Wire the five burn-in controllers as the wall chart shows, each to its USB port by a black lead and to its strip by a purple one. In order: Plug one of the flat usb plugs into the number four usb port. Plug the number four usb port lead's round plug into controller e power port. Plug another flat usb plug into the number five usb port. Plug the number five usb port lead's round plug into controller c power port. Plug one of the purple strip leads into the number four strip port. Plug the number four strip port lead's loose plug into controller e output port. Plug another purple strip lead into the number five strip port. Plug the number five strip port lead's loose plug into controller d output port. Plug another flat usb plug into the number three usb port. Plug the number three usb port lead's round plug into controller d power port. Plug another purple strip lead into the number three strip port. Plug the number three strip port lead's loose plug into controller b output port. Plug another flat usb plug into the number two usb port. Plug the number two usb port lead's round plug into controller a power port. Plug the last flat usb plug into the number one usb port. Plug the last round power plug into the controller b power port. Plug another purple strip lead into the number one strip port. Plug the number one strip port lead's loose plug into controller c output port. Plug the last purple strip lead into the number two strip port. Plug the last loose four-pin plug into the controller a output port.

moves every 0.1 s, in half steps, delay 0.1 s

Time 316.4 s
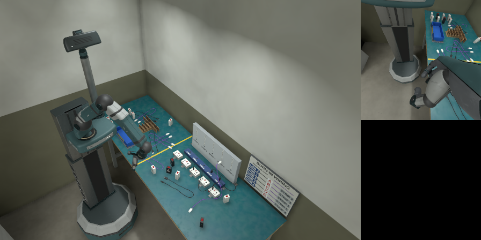C540 R427834517468584456480540590019t517523606i517571608m506543574e397719542

B532500496
B539499495
B546499496
B552499498
B558499500
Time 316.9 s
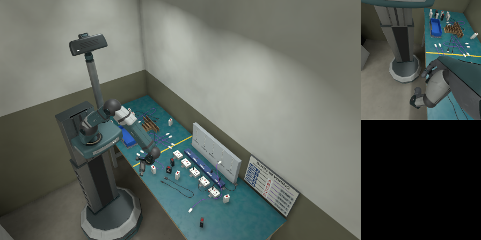C540 R443834502468584456479540589019t517523606i517571608m506543574e412719527

B563499501
B567499502
B570499503
B572499504
B574499505
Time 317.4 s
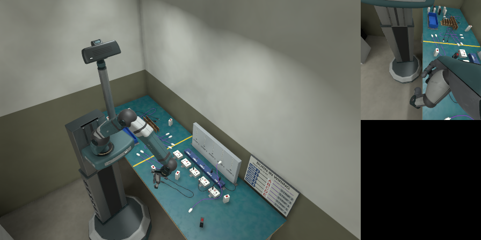C540 R470834479468584455478539589019t517523606i517571608m506543574e438719504

B574499506
B573500507
B571500507
B568500506
B565499505
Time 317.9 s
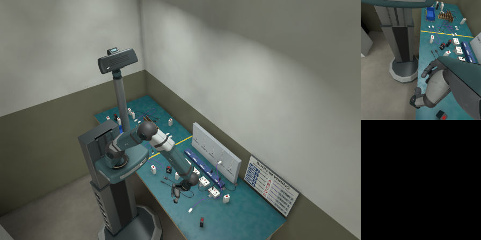C540 R499835455469584455477539589019t517523606i517571608m506543574e467719479

B561500505
B556500505
B549500504
B542499503
B535500503
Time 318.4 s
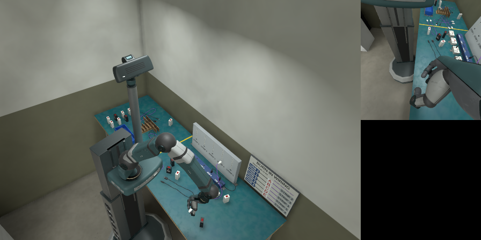C540 R521835437470584455476539589019t517523606i517571608m506543574e488719461

B528500504
B520500502
B511499500
hold
hold
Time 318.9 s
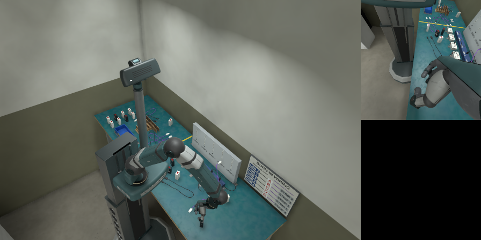C540 R528835432470584454475539589019t517523606i517571608m506543574e495719456

hold
hold
hold
hold
hold
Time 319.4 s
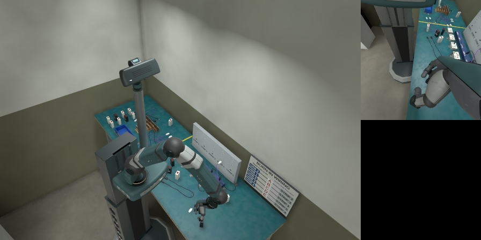C540 R528835432470584454475539588019t517523606i517571608m506543574e495719456

hold
R503506509502498502500 B500500500
R507514521503494507500
R512528540504488511500
R517540556506482515500
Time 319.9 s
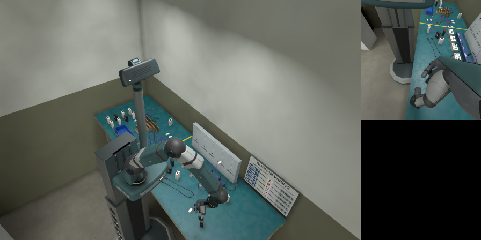C540 R529837436469583454470537588019t517523606i517571608m506543574e499722458

R517550572507478519500
R517558582506476523500
R512560585506474523500
R508562584504474525500
R502560584504474525500
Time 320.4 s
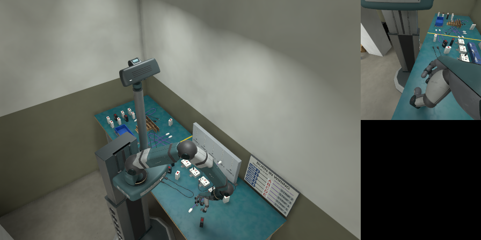C540 R533852458462578451444523580019t517523606i517571608m506543574e514739470

R498562583502474525500
R495562582502474525500
R491562580500474524500
R489562577500476522500
R486564571498478522500
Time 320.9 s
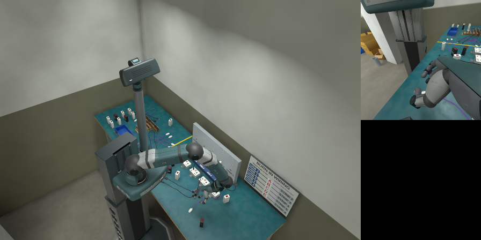C540 R531868480458569442424508564019t517523606i517571608m506543574e523761488

R487568555499482518500
R488572538498486512500
R492576521499492506500
R497576508
R500572500
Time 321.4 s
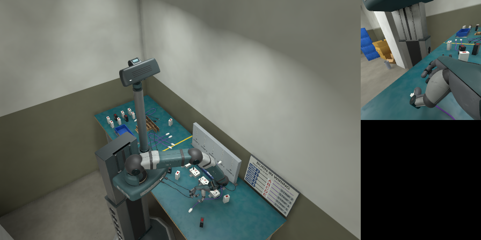C540 R529887489457564436417500556019t517523606i517571608m506543574e524785497

R500562498
R500544498
R500528500
hold
R498504500
